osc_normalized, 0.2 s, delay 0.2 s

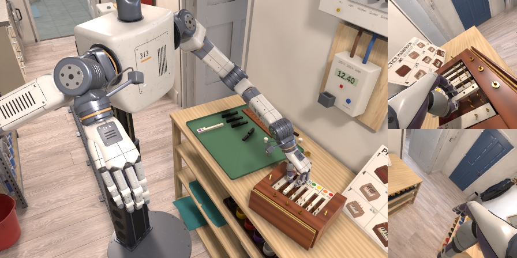R 391 -410 577, 0 0 -100, 94 -34 0, 96, tips 15 -12 123, 21 106 124, 4 106 125, -13 107 122, -28 104 102. L 603 229 122, 4 -4 -100, -98 19 -5, 7, tips 15 -34 124, 24 -56 125, 6 -57 125, -10 -43 56, -22 -42 51. Base. Camera 741 -711 1056, -43 66 -61, 84 55 0

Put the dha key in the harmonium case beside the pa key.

[0.000, 0.000, 0.000, 0.000, 0.000, 0.000, -1.00, 0.000, 0.000, 0.000, 0.000, 0.000, 0.000, 0.000, 0.000, 0.000, 0.000, 0.000, 0.000, 0.000, 0.000, 0.000, 0.003, -0.005, -0.026, 0.000, 0.000, 0.000, 1.00, 0.000, 0.000, 0.000, 0.000, 0.000, 0.000, 0.000, 0.000, 0.000, 0.000, 0.000, 0.000, 0.000, 0.000, 0.000, 0.000, 0.000, 0.000]
